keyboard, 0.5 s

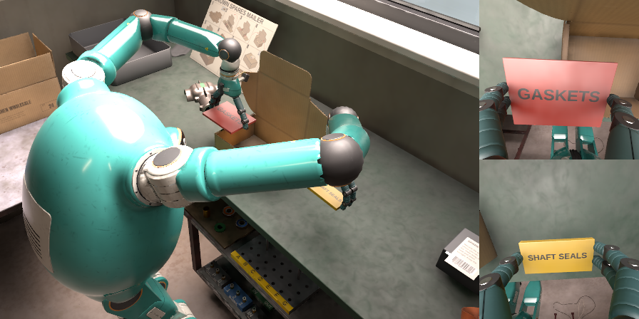R 249 861 886, 0 100 0, 62 0 -79, 105, tips 0 -64 145, 12 58 146, -12 58 146. L -33 853 1239, -2 100 -1, 66 0 -75, 126, tips 0 81 142, 12 -81 142, -12 -81 142. Base. Camera 982, 0 64 76, 100 0 0

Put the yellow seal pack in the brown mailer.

R> a8 r7 w27 q4 x15 L> d81 r1 s74 q1
